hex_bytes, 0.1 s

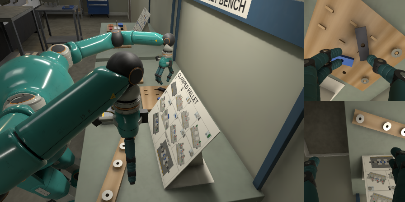R -45 402 350, 0 100 0, -17 0 99, 126, tips 0 -75 146, 12 74 147, -12 74 147. L 90 559 1038, -4 99 -10, 78 9 62, 45, tips 0 32 145, 12 -30 146, -12 -30 146. Base. Camera 663, 2 56 83, 100 -3 0

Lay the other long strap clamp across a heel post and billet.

8008008008008008000008008008008008008008008008007FD8438907F87E27119B8800800800800800800800800800800800800
